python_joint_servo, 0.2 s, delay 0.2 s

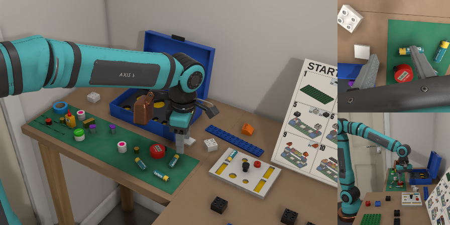R joints 19 -6 119 -1 67 -127, 543 -173 839, 0 -1 -100, -95 -31 0, 55. Camera -196 -624 1582, 67 45 -59, 56 -83 0
arm.servo_j([0.340, -0.098, 2.069, -0.011, 1.165, -2.217])
arm.gripper.move(0.055)

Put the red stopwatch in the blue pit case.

arm.servo_j([0.226, -0.171, 2.151, 0.002, 1.161, -2.125])
